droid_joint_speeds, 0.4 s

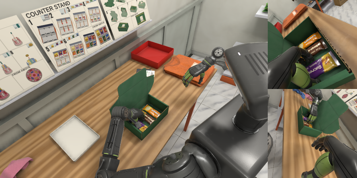R joints 81 84 -82 112 121 -59 -53, 386 -293 143, 4 10 -99, 32 94 10, 80, tips 15 -1 124, 21 94 125, 4 94 125, -13 95 122, -28 96 107. L joints 38 39 -43 107 74 -74 -31, 426 108 19, -1 0 -100, -22 98 0, 57, tips 15 -11 125, 21 -82 126, 4 -83 125, -13 -81 121, -27 -79 109. Torso joints 379. Base. Camera -14 388 816, 61 -38 -70, -57 -82 -6

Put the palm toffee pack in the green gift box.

[0.00, 0.00, 0.00, 0.00, 0.00, 0.00, 0.00, 0.17, 0.000, 0.000, 0.000, 0.000, 0.000, 0.000, 0.000, 0.000, 0.000, 0.000, 0.000, 0.000, 0.000, 0.000, 0.000, 0.24, 0.03, 0.10, 0.18, 0.17, -0.26, 0.25, 0.38, 0.000, 0.002, -0.001, 0.000, 0.000, 0.000, -0.001, -0.003, 0.001, 0.000, -0.004, 0.000, 0.000, -0.005, 0.000, 0.000, 0.000, 0.000, 0.000]
